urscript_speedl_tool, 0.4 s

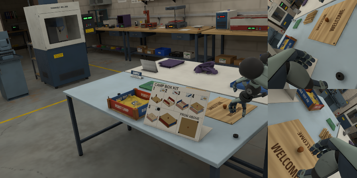R 659 648 1537, 0 100 0, -74 0 67, 52, tips 13 7 104, 18 72 105, 4 72 105, -11 72 102. L 526 648 1229, 0 100 0, 39 0 -92, 53, tips 12 -6 105, 18 -72 105, 3 -72 106, -11 -72 102. Base. Camera 1613, -3 34 94, 99 10 0

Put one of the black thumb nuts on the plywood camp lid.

speedl(in_tool([0.000, 0.000, 0.000, 0.00, 0.00, 0.00]), a=5) # right
rq_move(89) # right
set_thumb([0.000, 0.000, 0.000]) # right
set_index([0.000, 0.000, 0.000]) # right
set_middle([0.000, 0.000, 0.000]) # right
set_ring([0.000, 0.000, 0.000]) # right
speedl(in_tool([0.000, 0.000, 0.000, 0.00, 0.00, 0.00]), a=5) # left
rq_move(87) # left
set_thumb([0.000, 0.000, 0.000]) # left
set_index([0.000, 0.000, 0.000]) # left
set_middle([0.000, 0.000, 0.000]) # left
set_ring([0.000, 0.000, 0.000]) # left
set_base([0.054, -0.053, 0.174])
